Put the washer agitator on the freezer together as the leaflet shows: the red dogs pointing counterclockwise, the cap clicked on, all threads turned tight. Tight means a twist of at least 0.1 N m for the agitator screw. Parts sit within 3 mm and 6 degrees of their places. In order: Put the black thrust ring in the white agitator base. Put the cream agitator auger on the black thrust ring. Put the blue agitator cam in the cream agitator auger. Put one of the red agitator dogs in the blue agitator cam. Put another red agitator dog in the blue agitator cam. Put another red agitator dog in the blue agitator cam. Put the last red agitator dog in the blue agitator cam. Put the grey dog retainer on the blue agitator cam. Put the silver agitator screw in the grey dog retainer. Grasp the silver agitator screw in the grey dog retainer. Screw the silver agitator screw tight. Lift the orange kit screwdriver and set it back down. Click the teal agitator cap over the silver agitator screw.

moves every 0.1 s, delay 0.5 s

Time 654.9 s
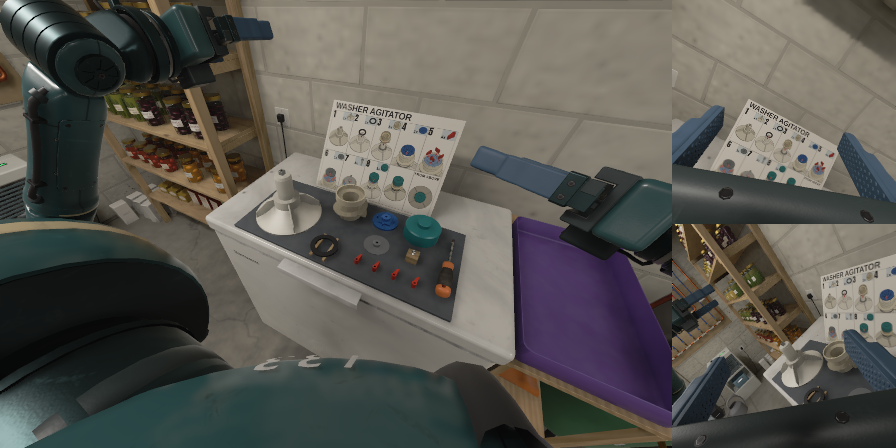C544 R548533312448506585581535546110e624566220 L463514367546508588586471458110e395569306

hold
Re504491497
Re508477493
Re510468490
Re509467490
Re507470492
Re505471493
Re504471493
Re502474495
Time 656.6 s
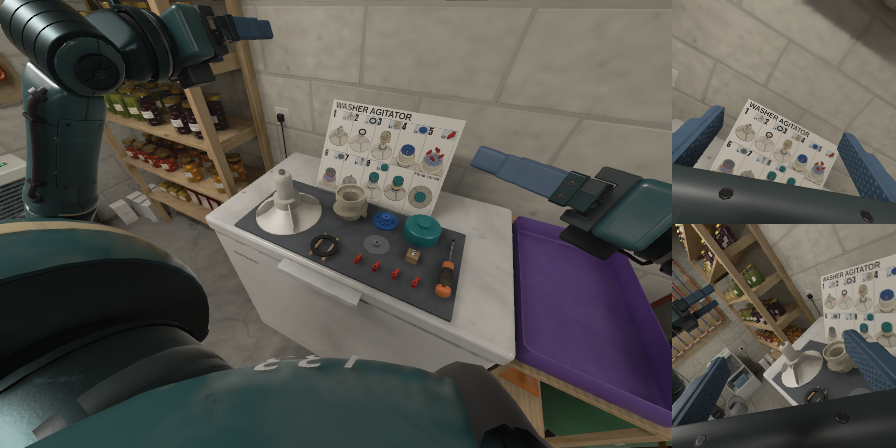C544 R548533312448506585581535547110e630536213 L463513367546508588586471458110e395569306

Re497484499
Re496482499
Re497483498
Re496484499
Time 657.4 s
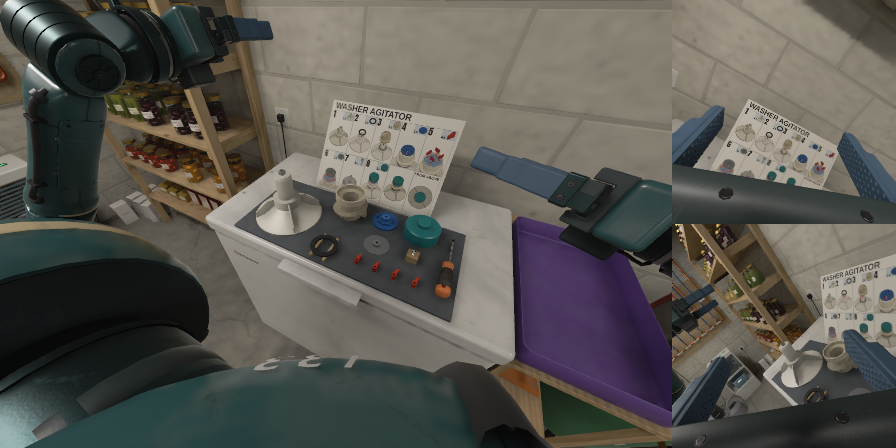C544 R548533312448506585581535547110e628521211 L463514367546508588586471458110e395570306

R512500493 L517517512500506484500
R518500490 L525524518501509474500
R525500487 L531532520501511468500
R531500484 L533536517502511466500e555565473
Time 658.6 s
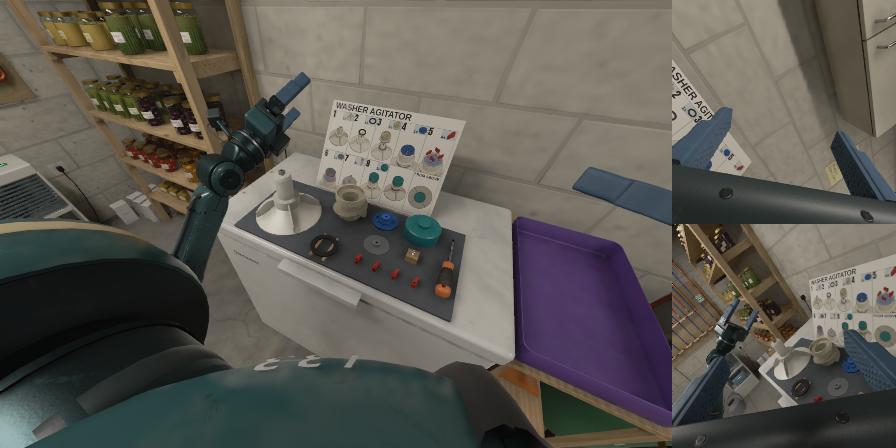C544 R568533301448506585581535547110e626528187 L484536376559460570524426437096e421605290

R529500485e491517483 L530514463509542494500e494464540
R524500488500500500500 L529514465507544503500
R516500492 L527513470504542514500
R510499495 L524514475502539523500
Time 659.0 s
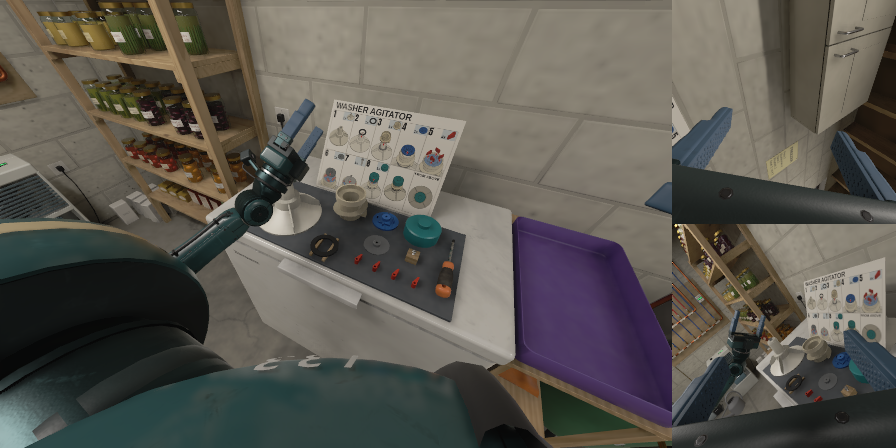C544 R580533295448507585581535546110e622540175 L493544367559435548480430431096e403592294

R505499497 L521516481501534530500
R502500499 L517520486499529535500
L512524491498521540500
L507528495498514543500
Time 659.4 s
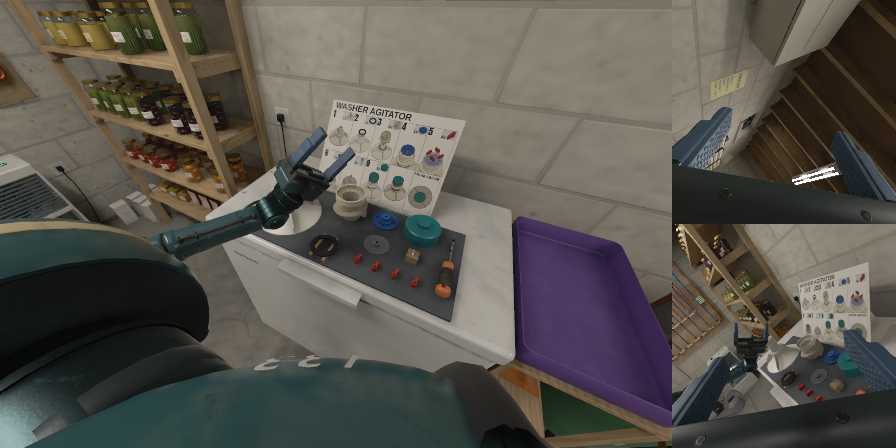C544 R591533289448506585581535546110e619546169 L505550353575434501443434451096e403578309

L502531498498507545500
L498535501499502546500
L493538505500497546500
L489539508502492545500
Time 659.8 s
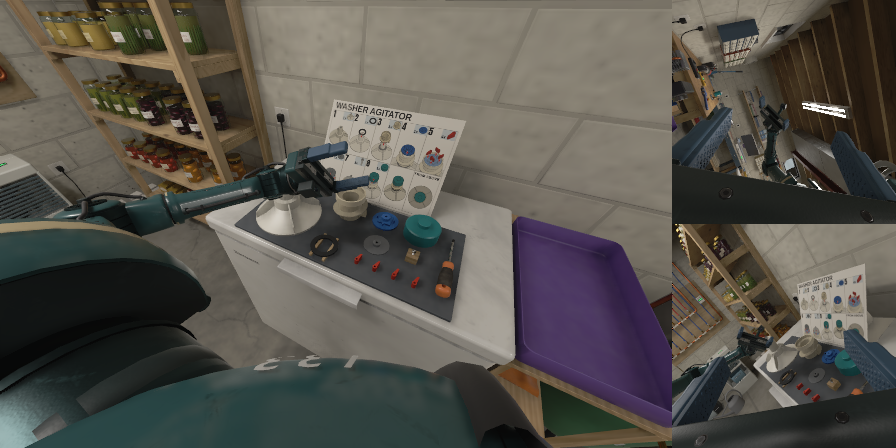C544 R592533289448506585581535546110e619546168 L512559346590475465465410473096e404564319

L484540509505488544500
L480540510508486542500
L477539511512483540500
L474536512517482539500e509484508
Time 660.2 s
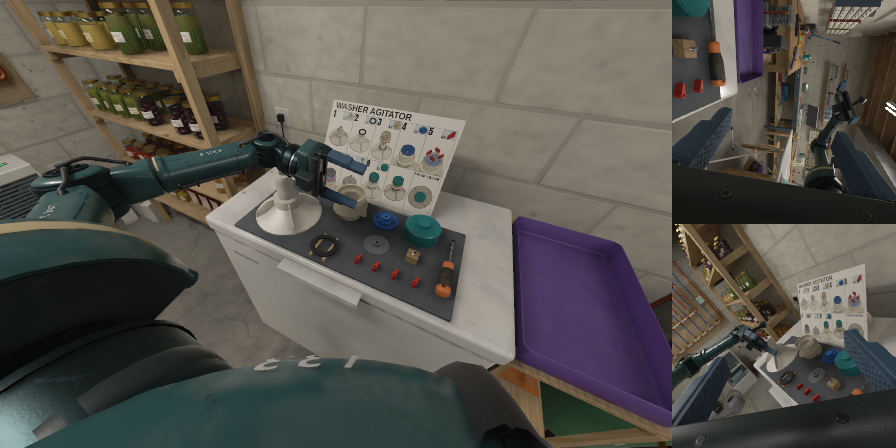C544 R592533289448506585581535546110e619546168 L512571346588526460517405475096e404554322

L474531511522482536500
L476526510526482532500
L481525506528485525500
L486524503527489519500
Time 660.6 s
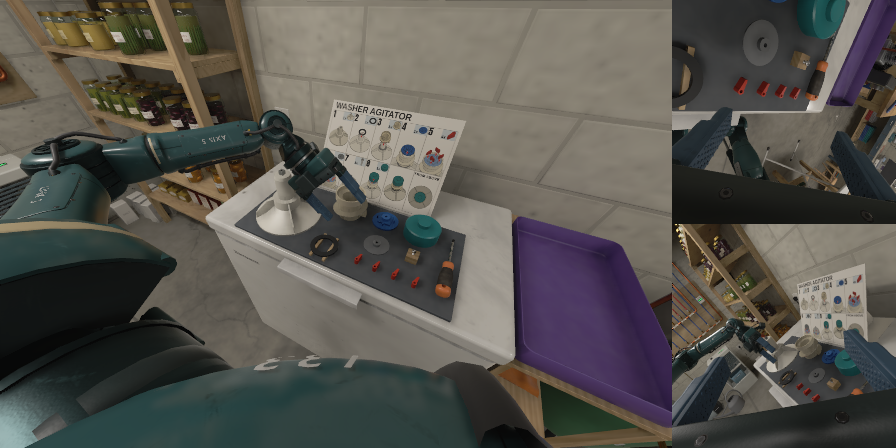C544 R592533289448506585581535546110e619546168 L503590350556581481578441477096e406545325

L493522501517494511500
L498519500
L499512500
hold
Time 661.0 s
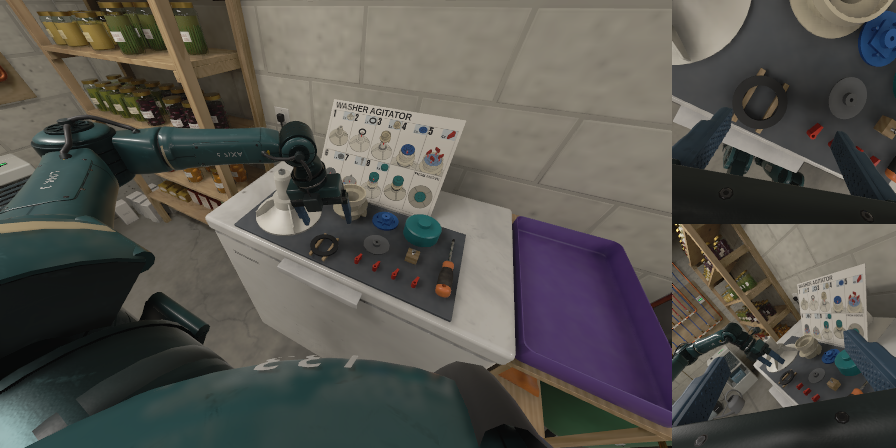C544 R592533289448506585581535546110e619546168 L494602354513596523599489488096e412541329

hold
R500500500
L500501500
L501506501
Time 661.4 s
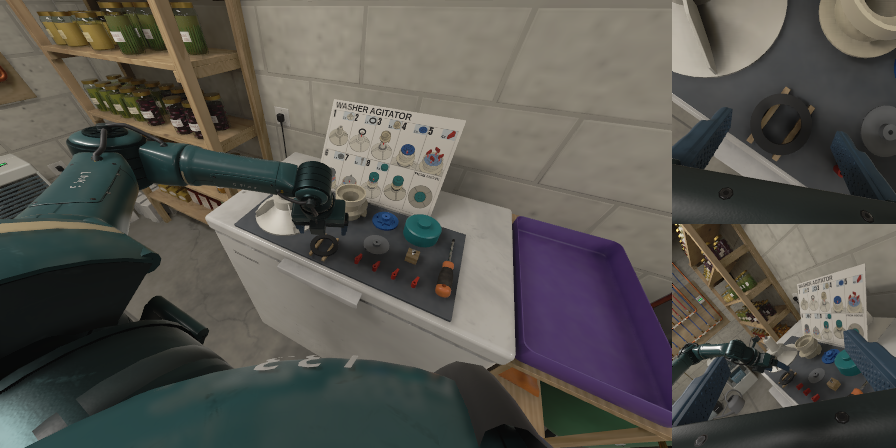C544 R592533289448506585581535546110e619546168 L492609354503593537600500492096e416544331

L501511501
L502517501
L501520502
L501519501
L501515500
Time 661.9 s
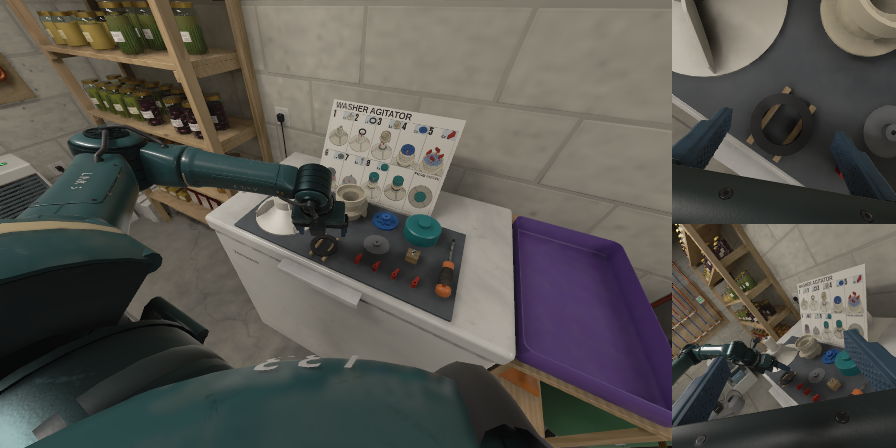C544 R592533289448506585581535546110e619546168 L492610354503593537600500492096e416545331

L500513500
L500511501
L500506500
L500502500
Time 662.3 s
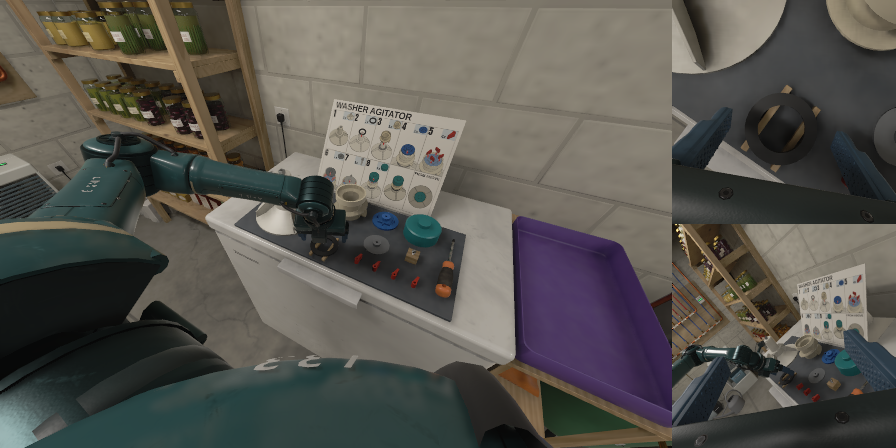C544 R592533289448506585581535546110e619546168 L492618355503593537600500492096e418548332

hold
L500500500500500500469
hold
hold
